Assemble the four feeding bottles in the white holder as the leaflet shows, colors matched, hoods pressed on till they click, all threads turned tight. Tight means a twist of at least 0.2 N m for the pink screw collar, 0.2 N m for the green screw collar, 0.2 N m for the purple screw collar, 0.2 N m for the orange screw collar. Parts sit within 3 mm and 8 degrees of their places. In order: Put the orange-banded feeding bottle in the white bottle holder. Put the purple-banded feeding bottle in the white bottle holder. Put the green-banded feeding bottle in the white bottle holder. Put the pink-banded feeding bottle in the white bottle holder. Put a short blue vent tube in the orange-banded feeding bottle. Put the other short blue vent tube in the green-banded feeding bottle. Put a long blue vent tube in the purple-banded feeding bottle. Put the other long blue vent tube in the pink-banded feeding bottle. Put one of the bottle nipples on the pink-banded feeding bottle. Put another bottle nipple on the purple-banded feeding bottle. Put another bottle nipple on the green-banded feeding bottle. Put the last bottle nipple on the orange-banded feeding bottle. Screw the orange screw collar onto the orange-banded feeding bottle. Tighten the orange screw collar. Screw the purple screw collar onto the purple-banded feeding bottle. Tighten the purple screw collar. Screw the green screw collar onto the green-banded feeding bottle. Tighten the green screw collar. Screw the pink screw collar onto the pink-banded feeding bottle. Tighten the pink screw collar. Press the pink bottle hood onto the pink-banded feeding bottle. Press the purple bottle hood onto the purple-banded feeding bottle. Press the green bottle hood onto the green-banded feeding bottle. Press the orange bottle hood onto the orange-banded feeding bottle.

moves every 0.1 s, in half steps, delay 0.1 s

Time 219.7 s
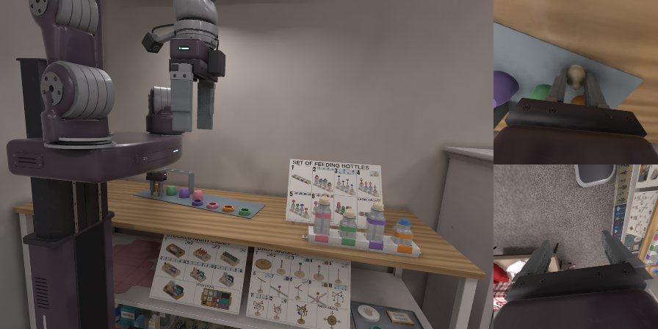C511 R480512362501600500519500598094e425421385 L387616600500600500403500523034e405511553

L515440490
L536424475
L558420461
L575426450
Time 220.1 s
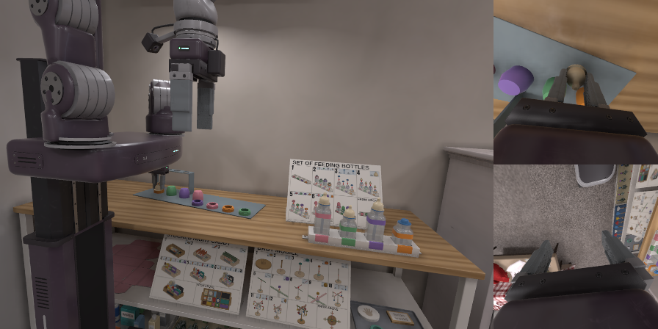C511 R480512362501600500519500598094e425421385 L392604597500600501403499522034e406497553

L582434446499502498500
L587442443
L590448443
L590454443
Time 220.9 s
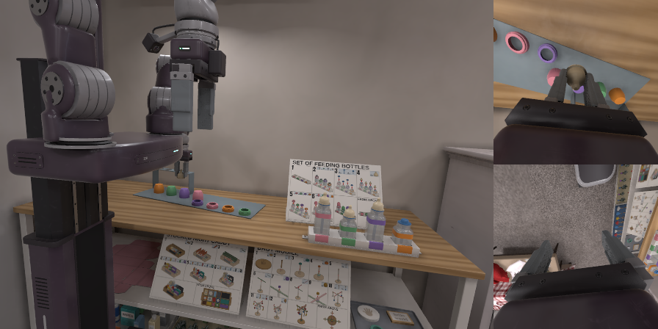C511 R480512362501600500519500598094e425421385 L427582576499600501403499523034e428463545

L594466438
L594466438
L594468438
L594470438
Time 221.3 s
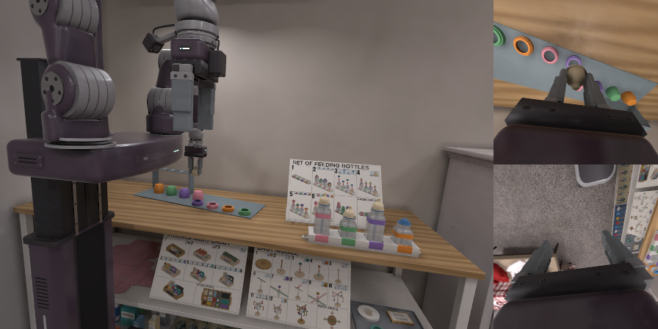C511 R480512362501600500519500598094e425421385 L445576565499600501403499523034e441454538

L594470438
L594472438
L594474438
L594476438
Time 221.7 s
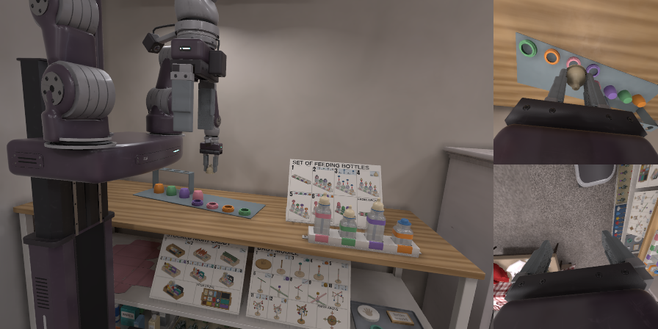C511 R480512362501600500519500598094e425421385 L467569552499600501403499523034e454448529

L594476438
L594478438
L595478440
L596480439
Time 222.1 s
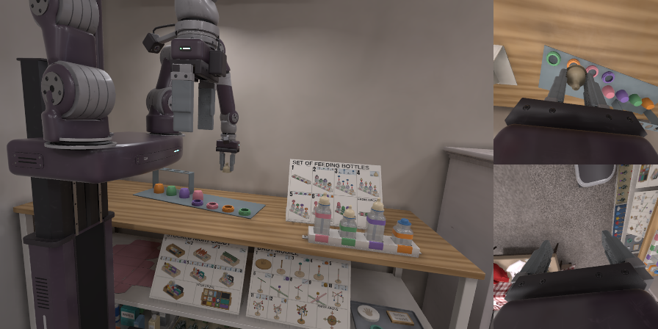C511 R480512362501600500519500598094e425421385 L487565540499600501403499523034e465445518

L596480439
L595482437
L594484438
L594486438
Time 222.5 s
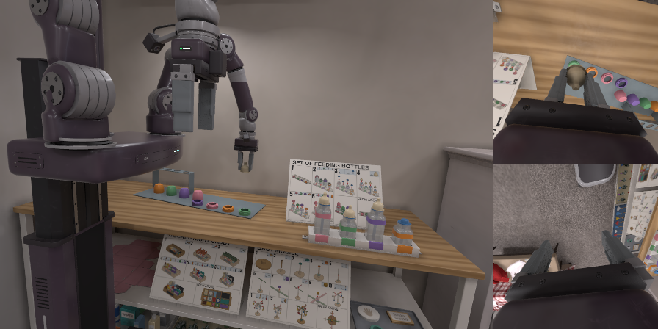C511 R480512362501600500519500598094e425421385 L507561528499600501403499523034e475444509

L595486437
L595488437
L596490439
L596494439
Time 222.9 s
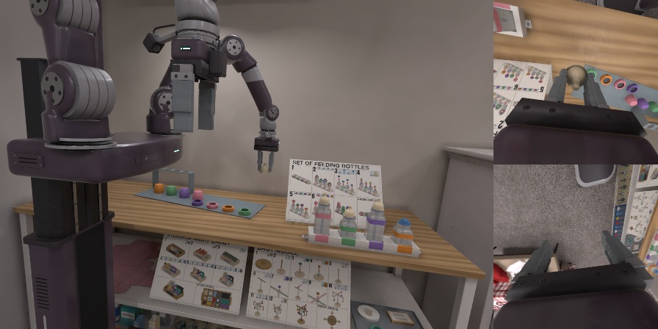C511 R480512362501600500519500598094e425421385 L527558515499600501403499523034e484447501

L595496437
L594502438
L592508439
L588516444499500498500
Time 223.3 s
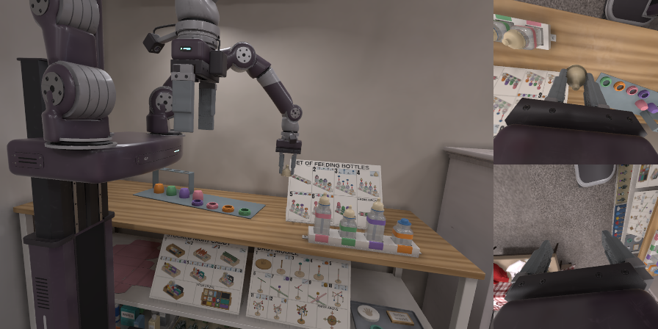C511 R481512362501600500519500598094e425421385 L547558503499600500403499523034e495454494

L578524451
L553532464
L528534480
L509522492
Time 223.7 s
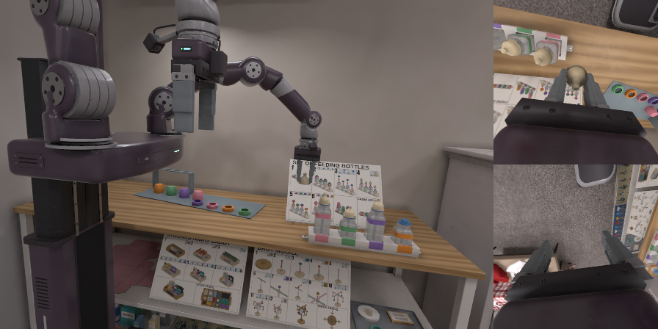C511 R481512362501600500519500598094e424421385 L561564495499600500403499523034e504467489

L502506496
L499498498
hold
hold
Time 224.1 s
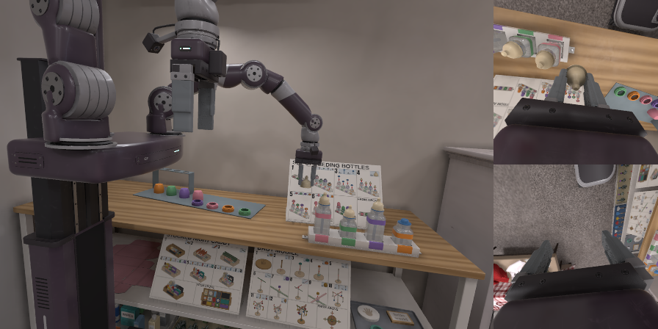C511 R480512362501600500519500598094e424421385 L562566494500600500403500523034e505469489

hold
hold
L496498500
hold
hold
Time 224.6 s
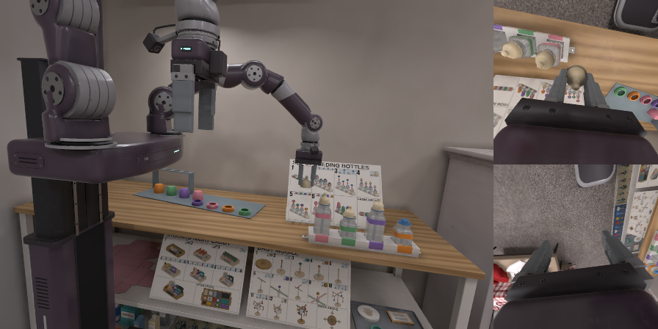C511 R481512362501600500519500598094e424421385 L562566494500600500403500523034e505469489

hold
B502500500
B508500500
B517500500
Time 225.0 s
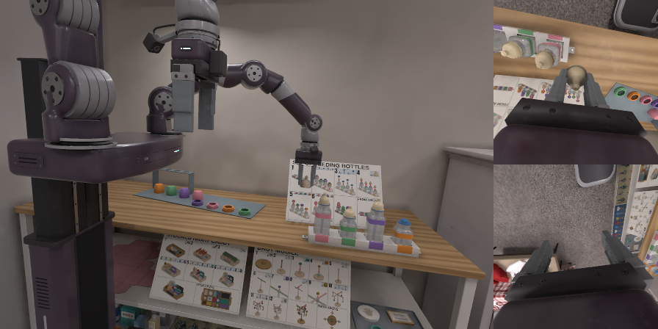C511 R481512362501600500519500598094e425421385 L562566494500600500403500523034e505469489

B527499500
B535499500
B543499500
B550499500
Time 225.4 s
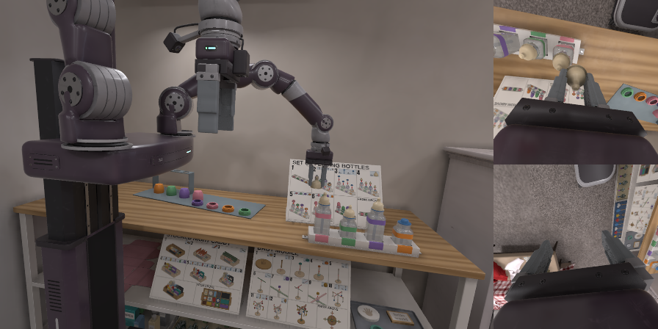C511 R490512360501600500519500598094e435421383 L572566492500600500403500523034e515470486

B556499500
B560499500
B562499500
B564499500
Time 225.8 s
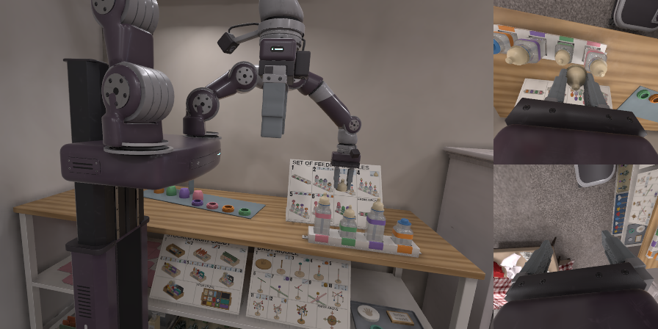C511 R516512354501600500519500598094e457421378 L598566487500600500403500523034e538470482

B564499501
B563499501
B560499500
B556499500
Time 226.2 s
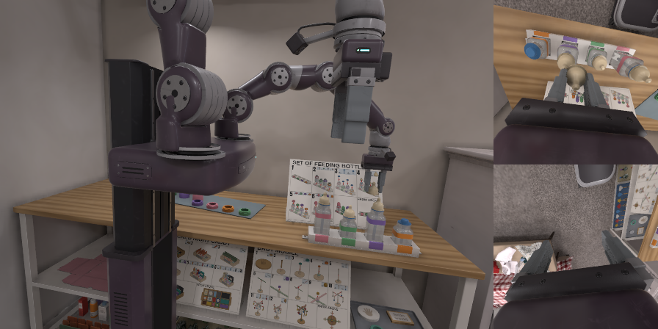C511 R543512349500600500518500598094e483421373 L624566482500600500403500523034e564469477

B550499500
B544499500
B536500500
B528500500
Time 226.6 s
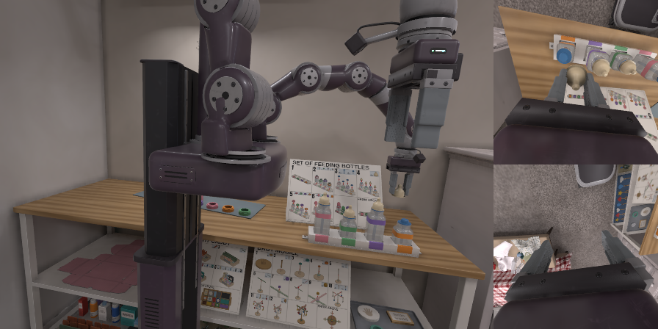C511 R563512345500600500518500598094e504421369 L644566478500600500403500523034e585469473

B519500500
B509500500
hold
hold
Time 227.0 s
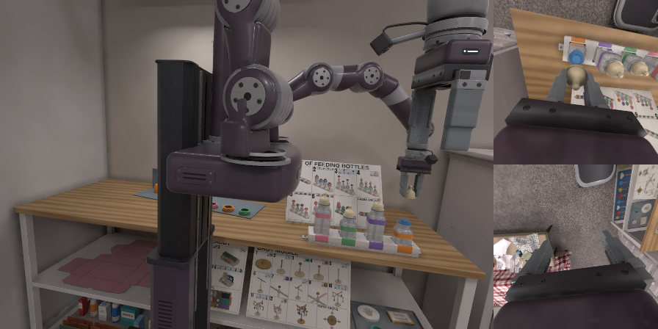C511 R570512344500600500518500598094e512421367 L651566477500600500403500523034e593469471

hold
hold
hold
hold
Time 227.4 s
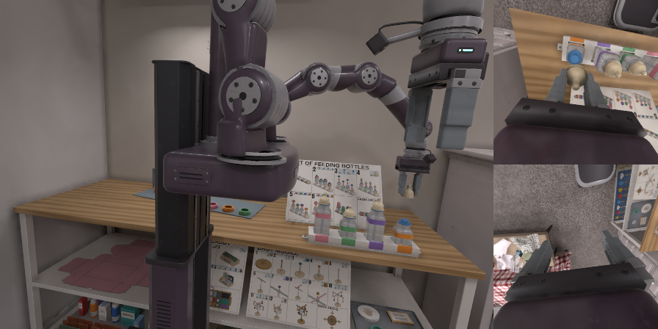C511 R569512344501600500518500598094e513421367 L650566477500600500403500523034e594469471

hold
hold
hold
hold
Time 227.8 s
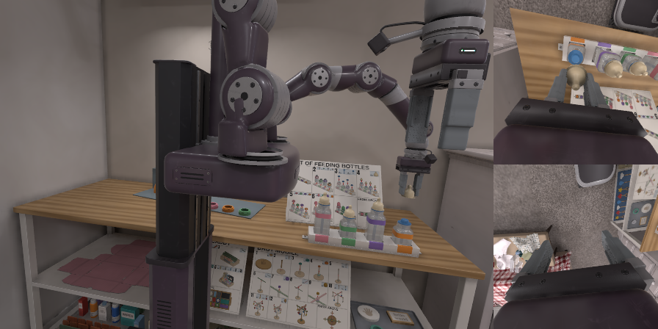C511 R569512344501600500518500598094e513421367 L651566477500600500403500523034e594469471

L499526498
L500550496
L498558494
L498554497
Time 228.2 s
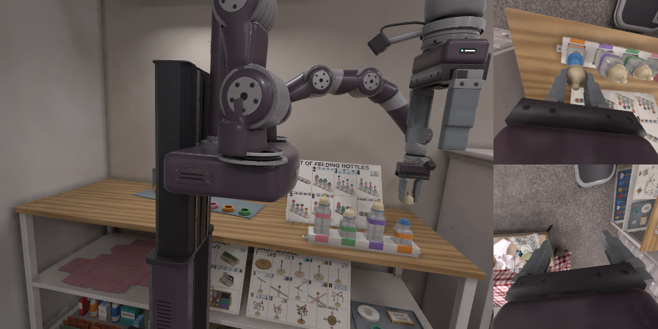C511 R569512344501600500518500598094e513421367 L651573476499600500403499523034e595473471

L497544499
L497536499
L497528499
L497522499
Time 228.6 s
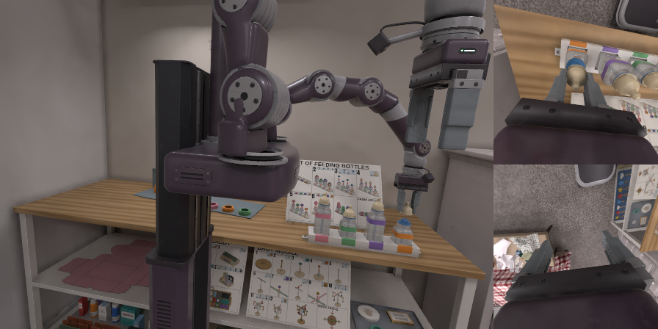C511 R569512344501600500518500598094e513421367 L651582476500600500403500523034e597481471

L497512499
hold
hold
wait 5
L498506501
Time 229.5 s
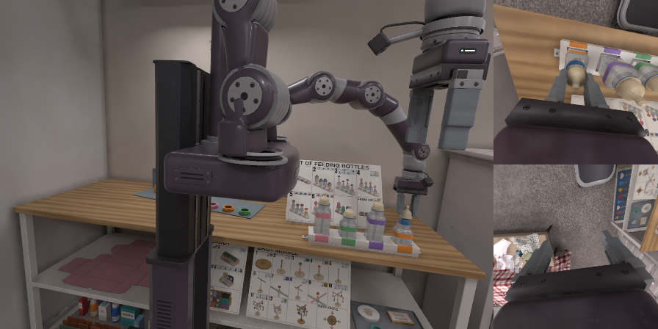C511 R569512344501600500518500598094e513421367 L651585476500600500403500523034e597483471

L498514501
L498518501
L498518501
L497516499
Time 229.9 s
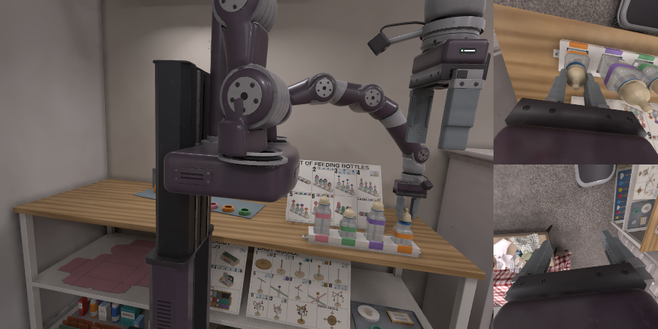C511 R569512344501600500518500598094e513421367 L651588476500600500403500523034e598485471

L496514498
hold
hold
hold
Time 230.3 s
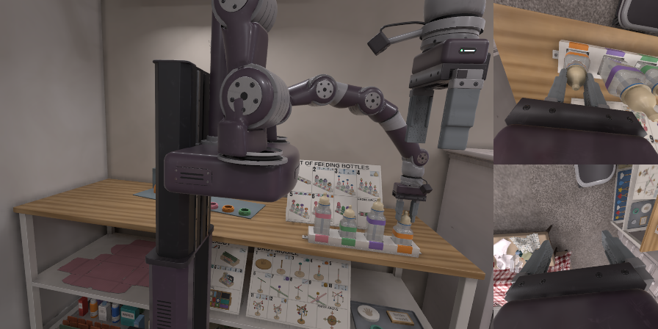C511 R569512344501600500518500598094e513421367 L651590476500600500403500523034e598488471

L497502499500500500536
hold
hold
L498496501
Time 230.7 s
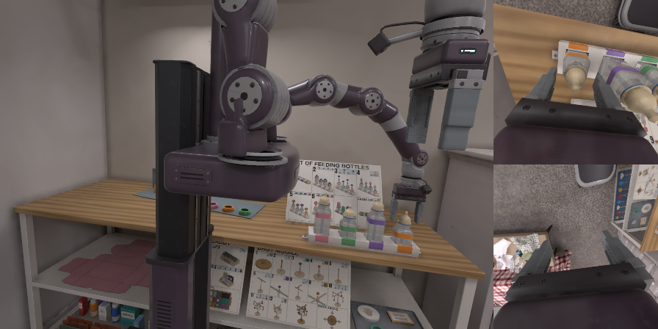C511 R569512344501600500518500598094e513421367 L651591476500600500403500523070e598488471

L498490501
L497464499
L494436502
L478416509500498500500
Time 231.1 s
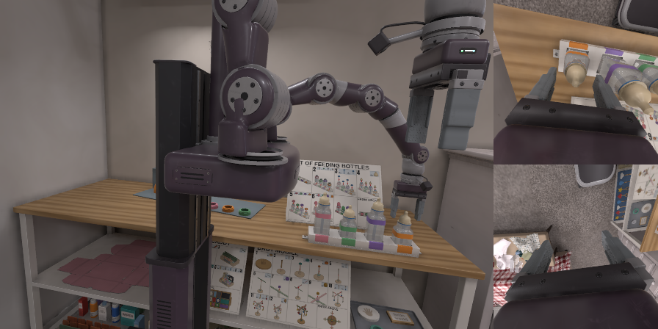C511 R569512344500600500518500598094e513421367 L651586476500600500403500523070e598485471

L461410520500494500500
L438418532498492501500
L420434541499490503500
L407452547499488503500
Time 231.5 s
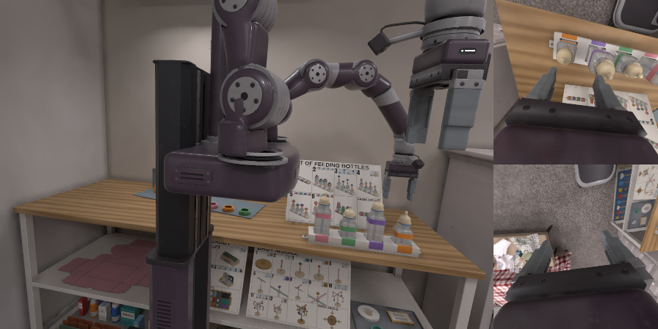C511 R569512344500600500518500598094e513421367 L643571480501600500402501520070e591467473

L403466549501488502500
L399476550501488502500
L397482551499488503500
L396488552499490503500
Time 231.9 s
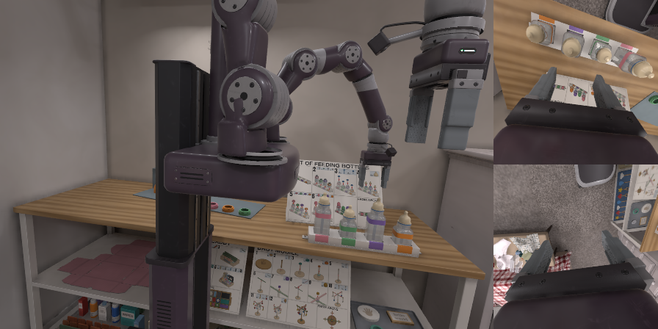C511 R569512344500600500518500598094e513421367 L621563491501600500401501510070e580453479

L397492553501490502500
L397498553501490502500
L396502552499490503500
L397504551500492504500
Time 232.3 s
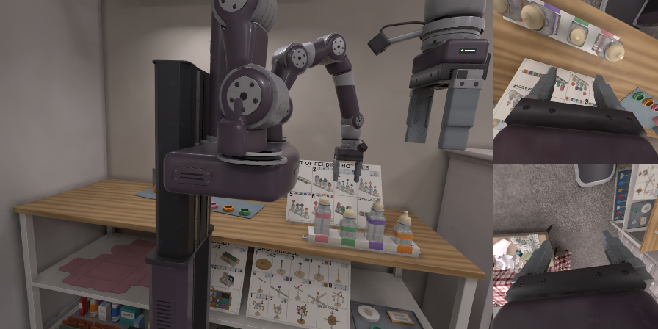C511 R569512344500600500518500598094e513421367 L600562502501600499400501503070e568446485

L397506551502492503500
L397508551501492502500
L397510551501492502500
L398512552501490502500
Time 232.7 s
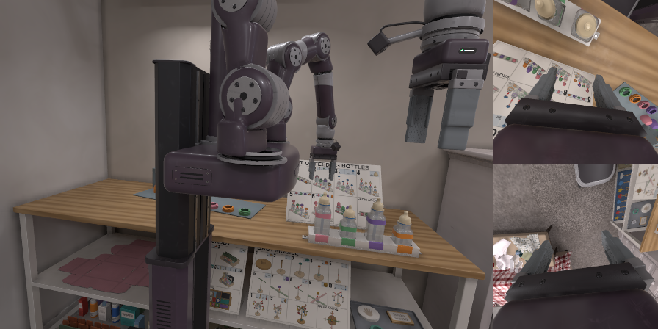C511 R569512344500600500518500598094e513421367 L579564512501600499400501497070e558443493

L397516551501490502500
L398518552501492502500
L397518551502492503500
L399520550502492503500
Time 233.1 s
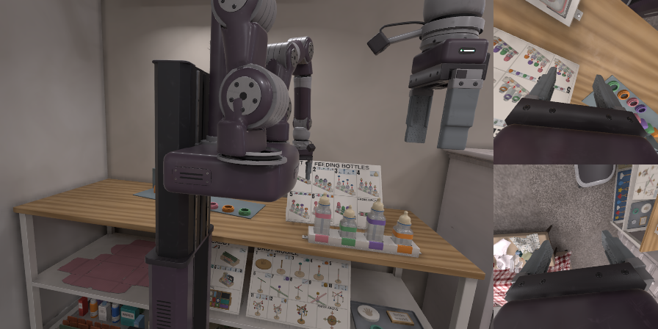C511 R569512344501600500518500598094e513421367 L558568523501600499400501491070e547444503

L400522551501492502500
L400524551501492502500
L400526551502490503500
L401528549502490503500
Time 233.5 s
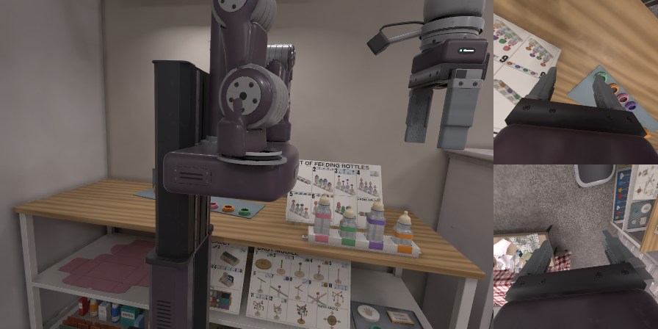C511 R569512344501600500518500598094e513421367 L537573533501600499401501485070e534448512

L401530549501490502500
L402532548501490502500
L403534549502490503500
L403538549502490503500
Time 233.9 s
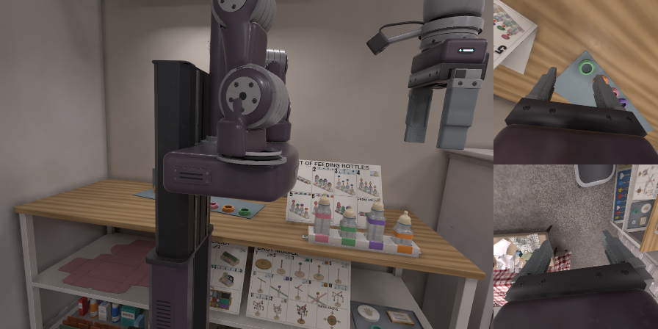C511 R569512344501600500518500598094e513421367 L517579544501600499403501478070e519455520

L405542548501490502500
L408548546501488502500
L413552543502488503500
L425560535502490503500
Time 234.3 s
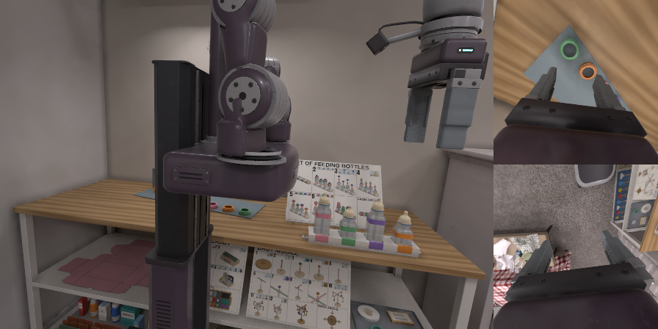C511 R569512344501600500518500598094e513421367 L498589553501600499405501470070e506466526

L440564528
L466558517501496502500
L487544506
L497524499
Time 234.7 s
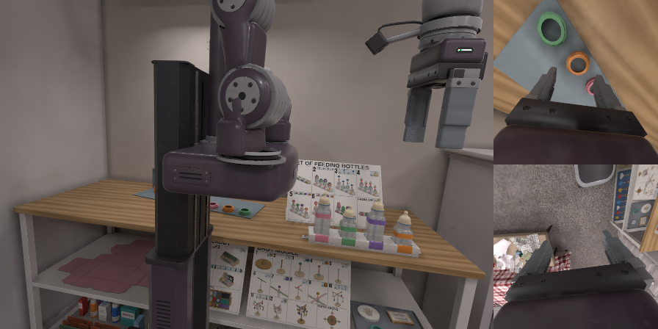C511 R568512344501600500518500598094e513421367 L487600559501600499406500467070e497480530

hold
hold
hold
hold
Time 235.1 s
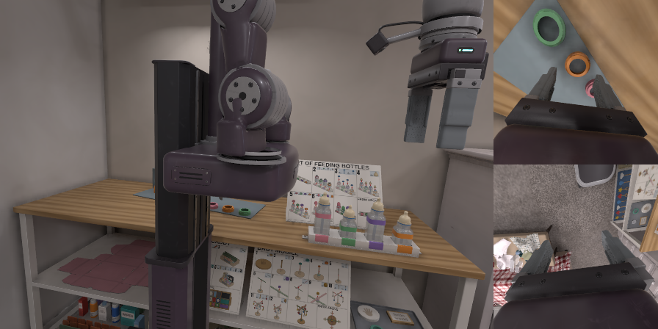C511 R569512344501600500518500598094e513421367 L487603559500600500406500466070e497483531

hold
hold
L502498496
L504498495
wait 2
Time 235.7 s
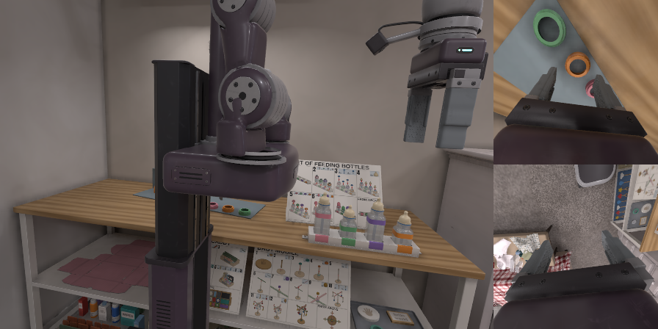C511 R569512344501600500518500598094e513421367 L487604558500600500406500466070e497483531

hold
L500516496
L500534493
L499542491
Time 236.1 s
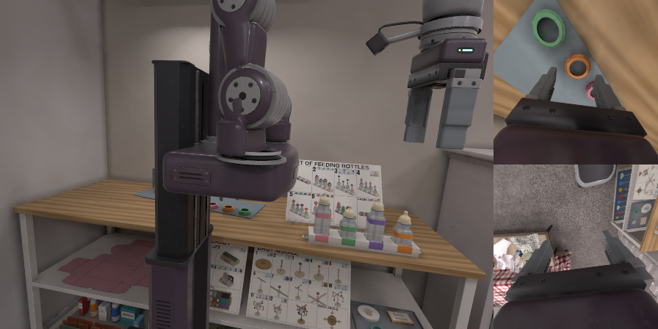C511 R569512344501600500518500598094e513421367 L487606558500600500406500466070e497484531

L498538494
L500534496
L501528497
L502522499
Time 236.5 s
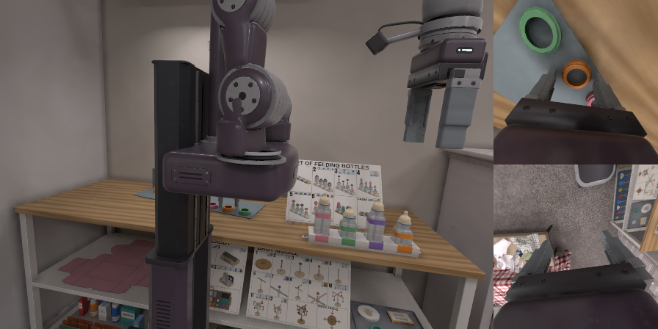C511 R569512344501600500518500598094e513421367 L487614557500600499406500466070e496492532

L502514499
L502506499
hold
hold
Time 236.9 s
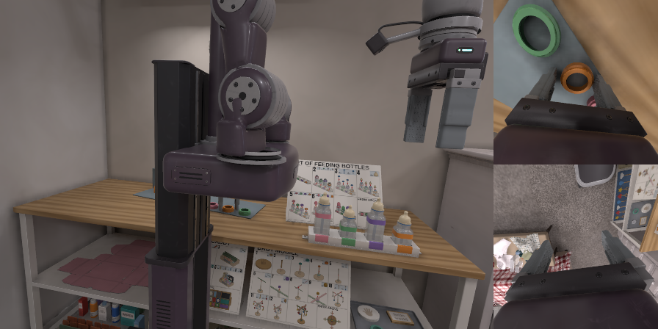C511 R569512344501600500518500598094e513421367 L487617557500600499406500466070e496496532

hold
L501498497500500500460
L501498497500500500460
L501498497501500502460
L501498497501500502490
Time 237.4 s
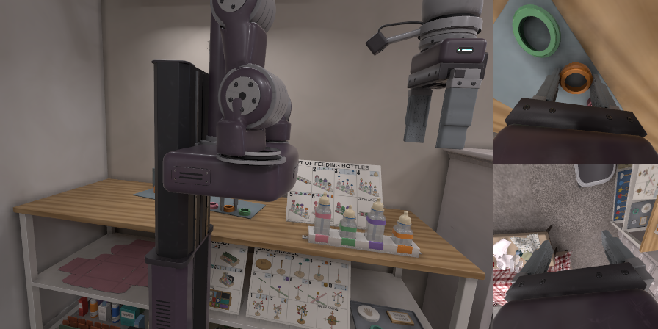C511 R569512344501600500518500598094e513421367 L487617557500600500406500466057e496496532

L505484497502500499490
L510458494502498499490
L525436484500496500500
L552428470497492499500
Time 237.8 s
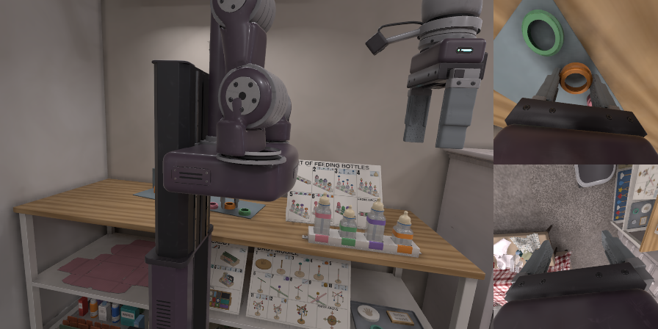C511 R569512344501600500518500598094e513421367 L488614557500600501406500466057e497492532

L573430461497490499500
L584438457499488498500
L587444454499488498500
L589448451499488498500
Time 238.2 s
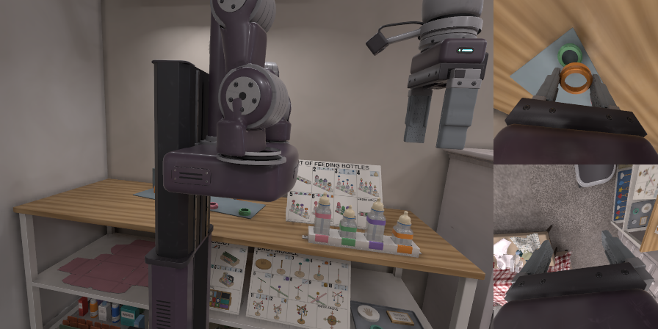C511 R569512344501600500518500598094e513421367 L504598549500600501409500458057e506476529

L591452450499490498500
L591454450499490498500
L593458448497490499500
L593460448497490499500
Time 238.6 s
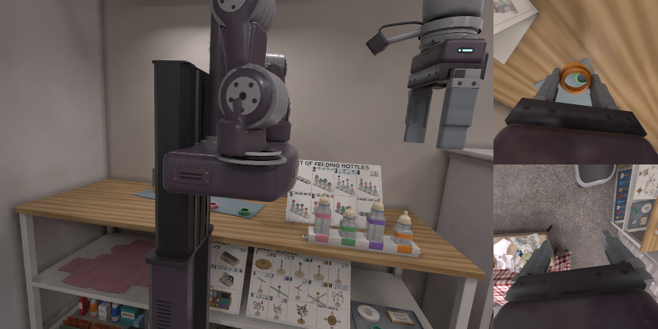C511 R569512344501600500518500598094e513421367 L520590541500600501412500452057e520464525

L594462450499490498500
L596462449499490498500
L596464449499490498500e573466451
L596466449500492500500e568472443
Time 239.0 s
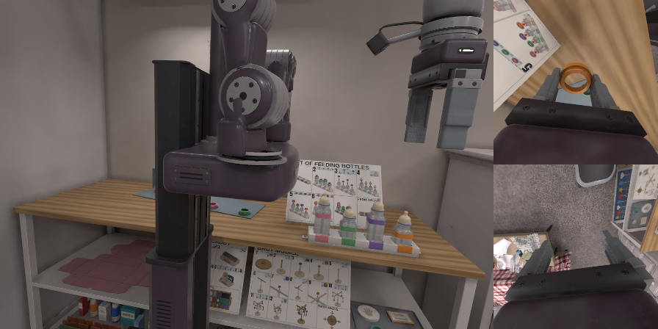C511 R569512344501600500518500598094e513421367 L542581530500600501416500445057e536456518

L596468449499492498500
L596468449499492498500
L596472446497490499500
L597474448497490499500
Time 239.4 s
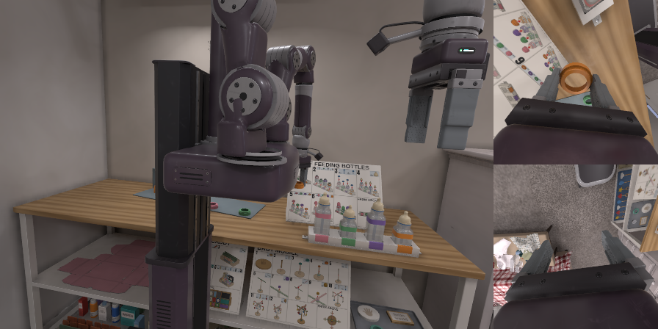C511 R569512344501600500518500598094e513421367 L562574520500600501420500440057e551450507

L597474448499492498500
L599476447499492498500
L598478445499492498500
L599480447498490497500
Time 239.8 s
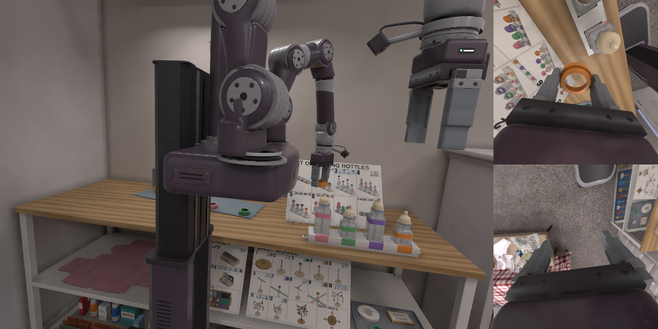C511 R569512344501600500518500598094e513421367 L583570510499600501424500435057e562447495

L597482448496490498500
L597486448497490499500
L599488447499490498500
L599492447499490498500
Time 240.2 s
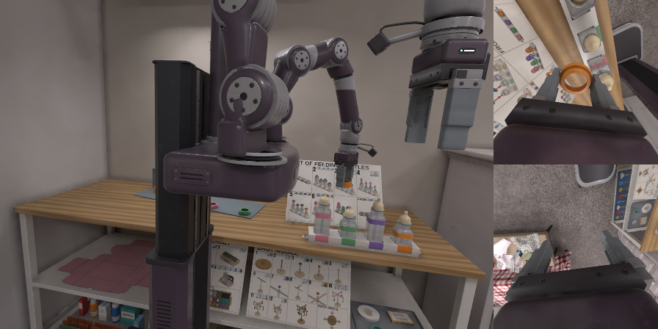C511 R569512344501600500518500598094e513421367 L604566499499600500429500430057e571448486

L599496447499490498500
L599500447499490498500
L597506448499488498500
L597512448498488497500
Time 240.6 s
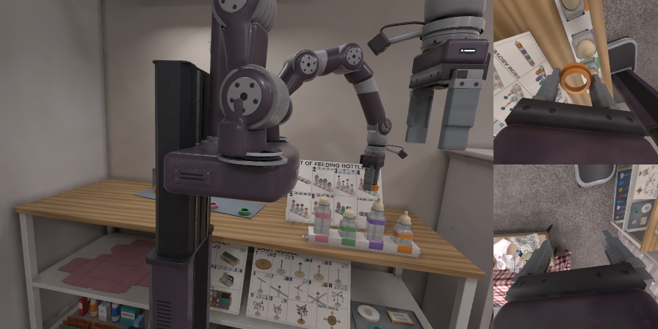C511 R569512344501600500518500598094e513421367 L625566489499600500434499424057e581454479

L594524450500488496500
L591538452501486497500
L576554459499488498500
L556568469499492498500
